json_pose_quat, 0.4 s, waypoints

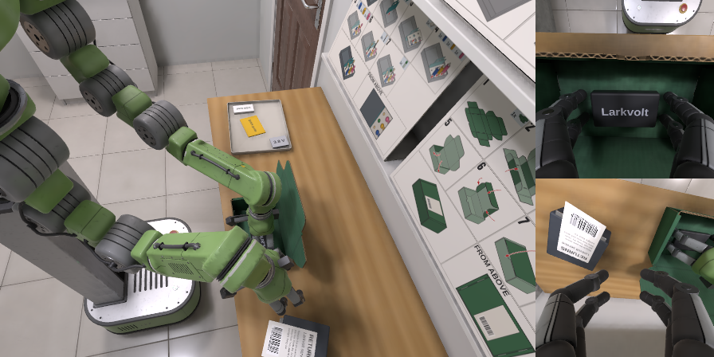R 503 -400 192, 40 7 -92, -17 98 0, 44, tips 18 -30 147, 18 30 147, -18 30 147, -18 -31 147. L 488 -203 18, 0 0 -100, 1 100 0, 107, tips 18 62 147, 18 -61 147, -18 -61 147, -18 62 147. Base. Camera 400 -594 862, 15 57 -81, 98 -20 4
{"right": {"position": [0.503, -0.400, 0.192], "rotation": [0.205, -0.086, 0.975, 0.017], "gripper": 0.044, "thumb": [0.018, -0.030, 0.147], "index": [0.018, 0.030, 0.147], "middle": [-0.018, 0.030, 0.147], "ring": [-0.018, -0.031, 0.147]}, "left": {"position": [0.488, -0.203, 0.018], "rotation": [0.001, -0.004, -1.000, 0.001], "gripper": 0.107, "thumb": [0.018, 0.062, 0.147], "index": [0.018, -0.061, 0.147], "middle": [-0.018, -0.061, 0.147], "ring": [-0.018, 0.062, 0.147]}, "base": [0.000, 0.000, 0.000]}

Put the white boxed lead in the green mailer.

{"right": {"gripper": 0.043, "ring": [-0.018, -0.030, 0.147]}, "left": {"position": [0.488, -0.195, 0.091], "gripper": 0.108, "thumb": [0.018, 0.061, 0.147]}}
